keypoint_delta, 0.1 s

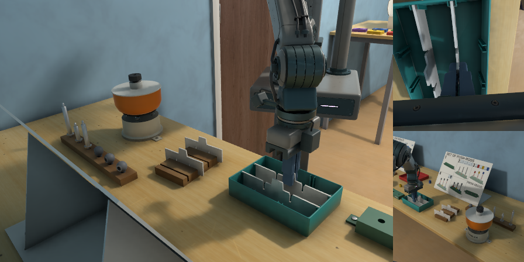R 167 368 541, 0 100 0, 73 0 68, 2. Camera 410, -2 43 90, 100 5 0

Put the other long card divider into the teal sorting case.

R500501500486500487514500513
